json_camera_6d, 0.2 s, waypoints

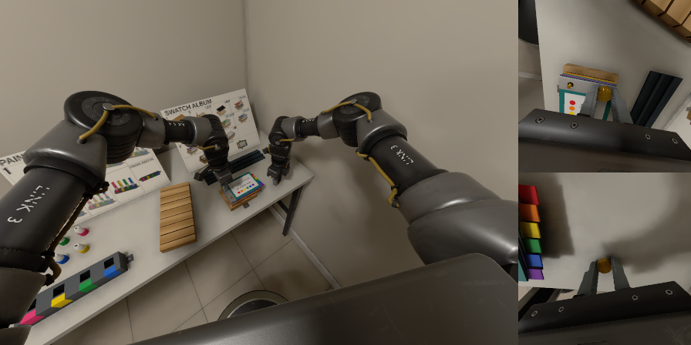R 85 40 810, 1 66 75, 60 -60 53, 24. L -147 56 723, 0 66 75, -56 -62 54, 25. Base. Head -12 49. Camera 1450, 0 -66 -75
{"right": {"position": [0.085, 0.040, 0.810], "rotation": [-0.801, -0.447, 0.399, 0.599, -0.604, 0.525], "gripper": 0.024}, "left": {"position": [-0.147, 0.056, 0.723], "rotation": [-0.827, 0.421, -0.373, -0.563, -0.622, 0.544], "gripper": 0.025}, "base": [0.000, 0.000, 0.000], "head": [-0.206, 0.850]}

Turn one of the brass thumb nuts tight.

{"right": {"position": [0.085, 0.040, 0.810], "rotation": [-0.801, -0.447, 0.397, 0.598, -0.605, 0.526], "gripper": 0.018}, "left": {"position": [-0.147, 0.055, 0.722], "rotation": [-0.995, 0.073, -0.068, -0.100, -0.749, 0.655], "gripper": 0.019}, "base": [0.000, 0.000, 0.000], "head": [-0.205, 0.850]}
